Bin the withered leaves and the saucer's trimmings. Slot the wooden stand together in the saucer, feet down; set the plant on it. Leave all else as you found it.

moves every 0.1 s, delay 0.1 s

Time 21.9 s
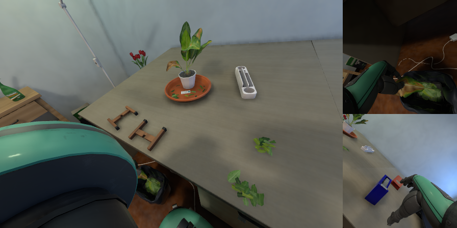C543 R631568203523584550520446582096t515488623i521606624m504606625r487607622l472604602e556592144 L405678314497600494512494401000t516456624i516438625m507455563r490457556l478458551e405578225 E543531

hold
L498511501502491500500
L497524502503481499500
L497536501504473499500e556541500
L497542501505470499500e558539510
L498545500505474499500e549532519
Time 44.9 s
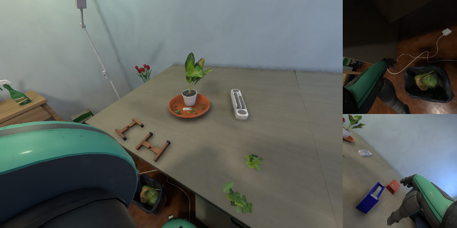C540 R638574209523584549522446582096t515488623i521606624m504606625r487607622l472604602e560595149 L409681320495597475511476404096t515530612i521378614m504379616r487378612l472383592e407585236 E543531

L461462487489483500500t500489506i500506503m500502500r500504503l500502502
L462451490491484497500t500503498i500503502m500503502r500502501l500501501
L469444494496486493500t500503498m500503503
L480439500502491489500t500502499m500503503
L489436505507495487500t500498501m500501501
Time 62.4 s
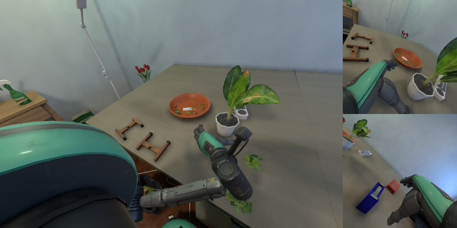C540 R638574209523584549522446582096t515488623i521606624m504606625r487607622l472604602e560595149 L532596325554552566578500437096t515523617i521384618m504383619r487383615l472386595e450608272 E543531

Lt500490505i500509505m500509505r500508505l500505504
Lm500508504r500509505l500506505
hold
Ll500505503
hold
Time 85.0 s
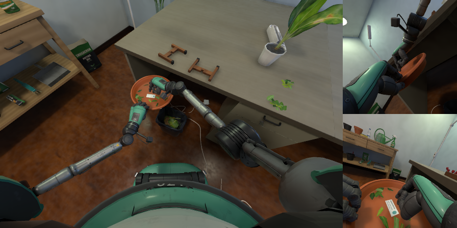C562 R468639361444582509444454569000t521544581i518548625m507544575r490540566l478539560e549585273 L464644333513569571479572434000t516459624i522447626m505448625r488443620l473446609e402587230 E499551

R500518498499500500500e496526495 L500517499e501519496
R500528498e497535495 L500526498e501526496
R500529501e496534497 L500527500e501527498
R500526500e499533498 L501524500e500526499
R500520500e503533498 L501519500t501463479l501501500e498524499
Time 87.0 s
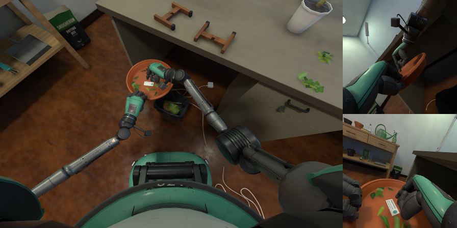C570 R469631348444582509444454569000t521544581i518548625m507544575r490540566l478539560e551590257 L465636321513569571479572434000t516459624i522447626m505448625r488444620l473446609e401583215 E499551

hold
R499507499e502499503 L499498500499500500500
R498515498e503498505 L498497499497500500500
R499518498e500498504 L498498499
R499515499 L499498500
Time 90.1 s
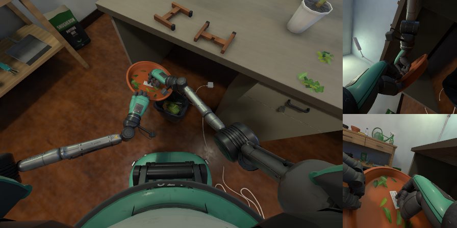C570 R468641348436576510452449571000t521543581i518546624m507544575r490540566l478539560e549589259 L467634321484566573452559436000t516460624i522447626m505448625r489443621l473447608e395576237 E499551

R500497499499501506500e500500499 L506499499505500518500e509506506
R500497499499501506500 L506500499504500518500m500513492l499499500
R501497500499501506500i499503501 L507500499504500519500
R501498499499502506500e500501499 L507501498504501519500
R500497499499502505500i499503501 L506501498505501519500
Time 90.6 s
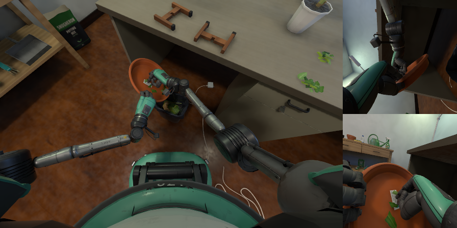C570 R468639348428569511459446574000t521543581i517547624m507544575r490540566l478539560e549589258 L469635321463553576434542438000t516460624i522447626m507448626r489442621l473446608e400580239 E499551

R502497499499501505500 L507501499505501519500
R505497498499501506500 L510501498504501518500t501463479m498514491
R510498498499501506500 L515502497504501518500
R517497496499501506500 L522503496504501519500
R522497496499502506500 L527503496504501519500e527513508
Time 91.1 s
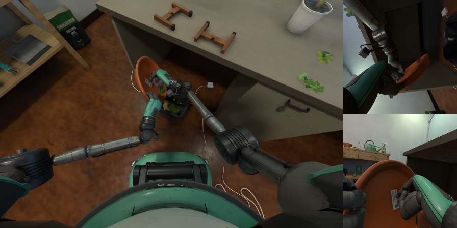C570 R472638348422562511466444576000t521544581i517548625m507544575r490540566l478539560e551591255 L473635320447533578423521440000t516460624i522447626m506448626r489442621l473446608e409586241 E499551

R525498495499502506500 L528503495504501519500
R526497495500501506500 L529503496504501519500
R526498495500501506500i499501500e515503492 L529504495504501518500
R526498495499501506500e515503492 L530505495504502518500
R528498495499501506500i499500500 L530506495504502519500
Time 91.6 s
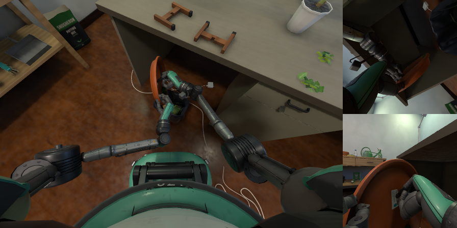C570 R485637346417554514475442577000t521544581i517548625m507544575r490540566l478539560e558593250 L487637318439509579421496439000t516460624i522447626m506448626r489441621l473446608e426592244 E499551

R528498495499501506500i500499500 L530505496504502519500
R528498494499501506500 L530505495503501519500
R528498494499501506500i499500500 L529505495503501519500
R529498495499501506500 L529506495503502519500
R528498495499501506500i499502501 L528506496503502518500t503463480i497526486r500509496
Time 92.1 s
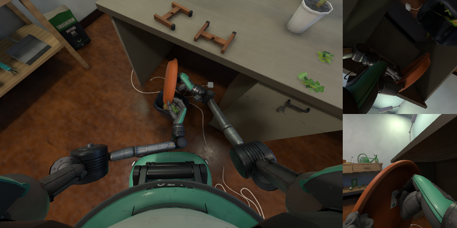C570 R501636343412546515483441579000t521544581i517547624m507544575r490540566l478539560e564594245 L502638316440484578427472438000t515460624i522448626m506447626r489441621l473446608e446594244 E499551

R529499495499501506500 L528506496503502518500
R525499495499501506500i499503501 L525506496502502517500
R520498496 L520505496502502514500
R512498497500500503500 L513503497501502509500
R505498499i499503501
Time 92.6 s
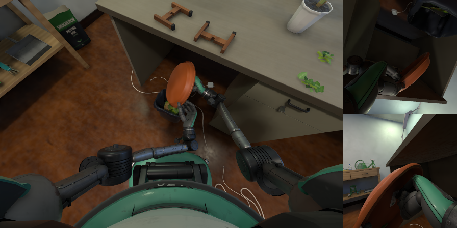C570 R514635341409539516489442580000t521544581i517547624m507544575r490540566l478539560e568594243 L514640314448463577438455436000t516460624i521448626m506448626r488441621l473446608e462592243 E499551

hold
Ri499504501 Lr501509495
hold
hold
hold
L501502499500501500500
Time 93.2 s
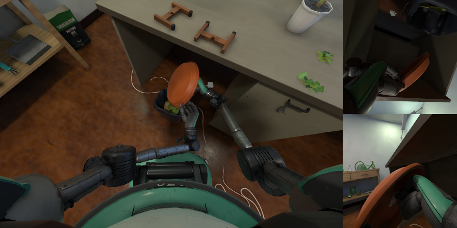C570 R515635341409537516490441580000t521543581i518546624m507544575r490540566l478539560e568594244 L515640314449462577438454437000t516460624i521448626m506448626r488442621l473446608e462592243 E499551

Ri499506502
L501501499
Ri498507502
hold
R497498501 L501501500499502499500
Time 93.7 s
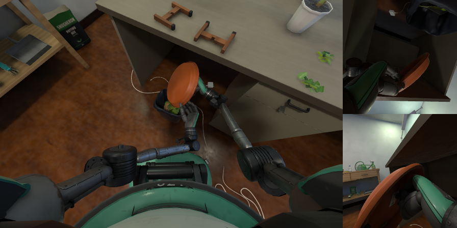C570 R515636341409537516490441580000t521544581i517547624m507544575r490540566l478539560e568594244 L515640314449462577439454436000t516460624i521448626m506448626r488442621l473446608e463592243 E499551

R494498505500500499500i499506502 L499500504499502496500
R490498509501499498500 L495499508498502492500
R482498509501499496500 L487498507497502487500
R474498507501498495500e494498507 L480498504497502484500e465503506
R470498505501498495500i499504501e493498506 L477497502497502482500
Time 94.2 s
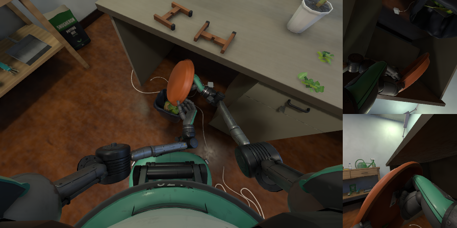C570 R509636344411542515486441580000t521544581i517548625m507544575r490540566l478539560e565593247 L509639317444473578431463438000t516460624i521447626m506448626r488442621l473446608e454593245 E499551

R471497504501499496500e492499506 L477496502497502482500
R475498503501499496500i499505502e491499504 L480496502498502485500
R480498503501499497500i498507502e493499504 L485497501499502489500
R488498502i499505502e496500503 L493499500499502494500
Ri499503501e498500501 L499500499
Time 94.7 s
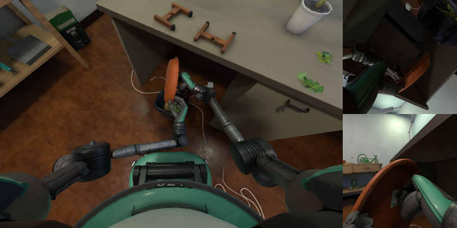C570 R499636346413547514481441579000t521544581i517550625m507544575r490540566l478539560e562593249 L500638318440489579424477439000t516460624i521447626m506448626r488442621l473446608e441593246 E499551

hold
hold
Ri499502501
L501501499500502499500
Ri499502500
hold
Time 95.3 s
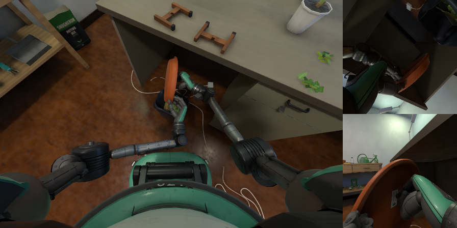C570 R499636346413547514481441579000t521544581i517548625m507544575r490540566l478539560e562593249 L500638318439490579424477439000t516460624i521447626m506448626r488442621l473446608e441593246 E499551

hold
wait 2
Ri499505502
hold
hold
R492499500500499499500i499503501 L496499500500502496500
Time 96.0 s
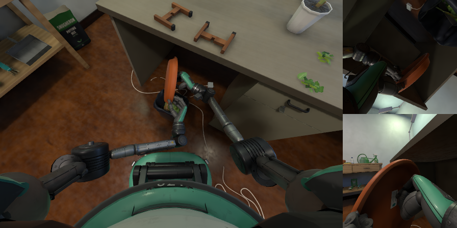C570 R499636346413547514481441579000t521544581i517548625m507544575r490540566l478539560e562593249 L500638318439490579424477439000t516460624i521447626m506448626r488442621l473446608e441593246 E499551

R485499501501499497500i499504501 L489498501499502491500
R477499503501499496500 L481497502498502486500i497525487m499515491
R471499504501498495500i499503501 L476496502497502483500
R469500504501498495500 L473495503497502481500
R469500504501498494500 L473495503498502480500
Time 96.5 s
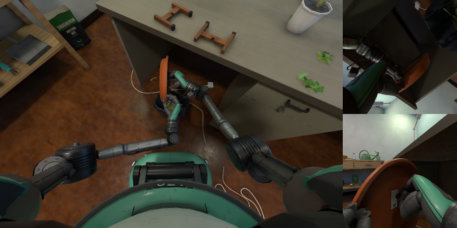C570 R488637348416553513475442578000t521544581i517548625m507544575r490540566l478539560e557592253 L489637320439507579421494440000t516460624i522447626m506448626r489442621l473446608e427592245 E499551

R469500504501499494500 L473495503498502480500
R470500504501499494500 L473495503497502480500
R471501504501498494500 L473495502497502480500
R473501504501498494500 L475495502498502480500
R477501503501498494500i499502501e491494511 L479495502498502480500e473485497
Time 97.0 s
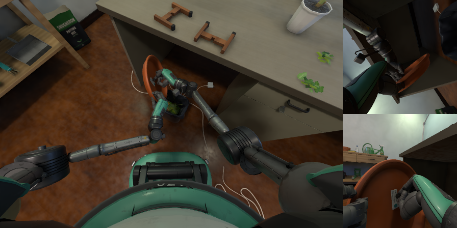C570 R474638350422562511467444576000t521544581i517549625m507544575r490540566l478539560e550589258 L475635322446532578423519440000t516460624i522447626m506448626r489442621l473446608e410586242 E499551

R484502502501499494500e497495509 L484495502498502479500e477486498
R490502501501499495500e501496507 L490496501498501479500
R495503500501498495500i499503501e504497506 L494497500498501480500
R497502500501498494500i499503501e504498505 L495496500498502480500
R498502500501499494500 L495496500498502480500t504462479m499515490r501508496
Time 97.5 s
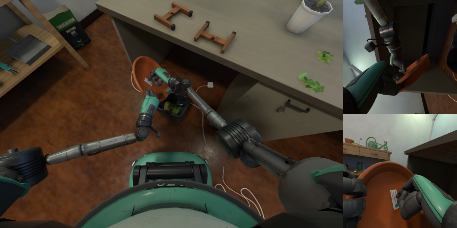C570 R469639350428569510459446574000t521544581i517550625m507544575r490540566l478539560e551587262 L470634323462552576433542438000t516460624i522447626m506448626r489442620l473446608e401580240 E499551

R498502499501499494500i499500500 L495497500498501480500
R499503499501498494500i500499500 L495497500499501480500
R499503500501498494500i500498499 L494497500499501480500
R499503500501498494500i500498499 L494498500498501481500
R499503499501499495500 L494499501498501481500
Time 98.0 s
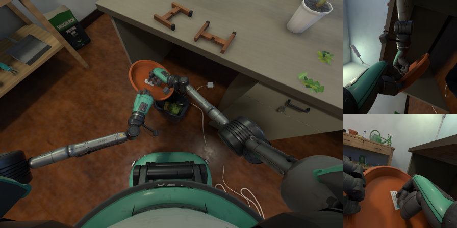C570 R469641350436576510451450571000t521544581i517550625m507544575r490540566l478539560e553586264 L468634323484566573452559436000t516460624i522447626m506448626r489442620l473446608e396576237 E499551

R499503499501499495500i500498499 L494499501499501481500
R500503499501498494500i500497499 L493499501499500481500r500507497
R500502499501498494500 L493500500499500481500
R500503499500499493500 L493501500498500482500e494494500
R499502500500499492500i500501500 L494500500499500483500
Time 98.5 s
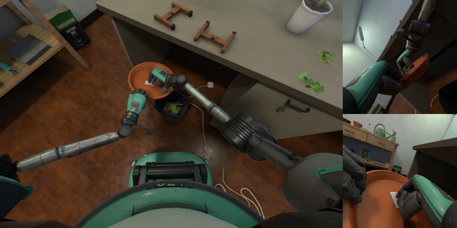C570 R469642350444582510444454569000t521544581i517549624m507544575r490540566l478539560e555585266 L465635323508571570474569432000t516460624i522447626m506448626r489442620l473446608e392573236 E499551

R500502500499499490500i500501500 L495500500500500484500
R499501499498500488500e512483520 L495501500500500484500
R500501499498501487500i500496499 L495501500499500484500
R500501499498500488500 L496501500499500485500
R500502499497500488500i501495498 L495502500499500485500
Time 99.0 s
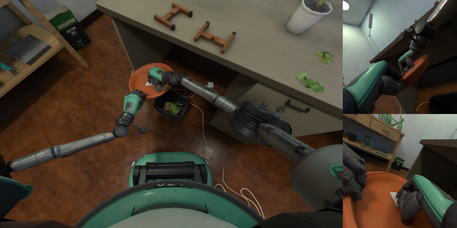C570 R470644350462592508436468569000t521544581i517549625m507544575r490540566l478539560e559578274 L464636323529568567494571430000t516460624i522447626m506448625r489443620l473446608e391572235 E499551

R499501500498501488500i500497499 L495501500499500486500
R499501500498501488500i500497499 L496501500500500487500
R500501500498500489500i500498499 L497501500500499488500
R501501500499500491500i501495498 L497501500500499490500
R500501499500500494500 L498500500500499492500
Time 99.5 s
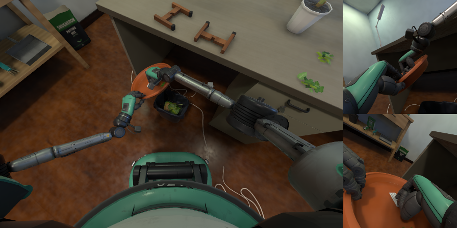C570 R470644350481598504431483571000t521544581i517546624m507544575r490540566l478539560e556576276 L463638323544562565509568428000t517460624i522447626m506448625r489443620l473446608e391572235 E499551

R500501499500500496500 L498500500
Ri501495498
Ri501495497
Ri501495498
hold
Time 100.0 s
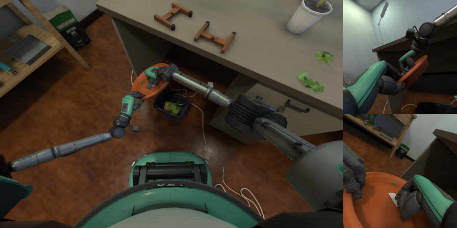C570 R470645350484599504431486571000t521544581i518543622m507544575r490540566l478539560e555575277 L462638323546561564512567427000t517460624i522447626m506448625r489443620l473446608e391572235 E499551

Ri500496498
Ri500496498
hold
hold
R501500499500500503500 L501497500502500502500
R501499500500500505500 L501496500503500505500
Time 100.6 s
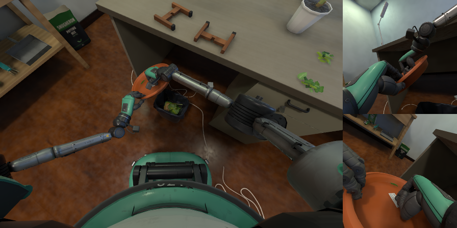C570 R470645350484599504431486570000t521544581i518541622m507544575r490540566l478539560e555576276 L462638323546561564512567427000t517460624i522447626m506448625r489443620l473446608e391572236 E499551

R501499500501500508500 L502496500504499509500
R501500500501500510500i500498499 L503496500504499511500
R501500499501500511500 L504496499503499512500
R501499500502500512500i500499499e509501499 L504495499503499513500
R501499500502500513500 L504495499504499514500
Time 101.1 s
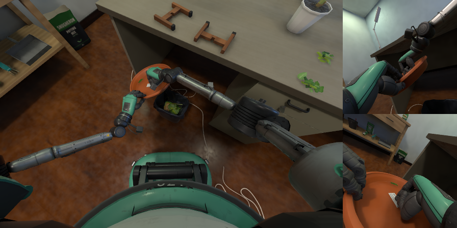C570 R469644350468595506434473570000t521544581i519541621m507544575r490540566l478539560e559577275 L463637323534567566499570429000t517460624i522446626m506449625r489444620l473446608e391572235 E499551

R502499500502500513500 L504495500505499515500
R501499500502500513500 L505496500505500515500
R501499500502500513500 L505496500504500515500e502501504
R501499500502500511500i500498499 L505496500504499515500
R501498500501501509500 L506496499505499516500
